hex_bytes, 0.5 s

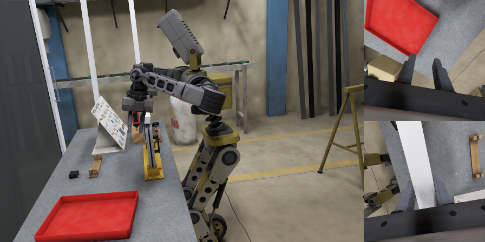R -219 405 1501, -11 95 -28, -98 -16 -14, 32. L -209 374 1097, -19 97 -16, 93 23 29, 32. Base. Camera 1436, -2 31 95, 100 8 0

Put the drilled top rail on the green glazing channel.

81B7F48139317F4852CEB800800800800800800B5A800800800
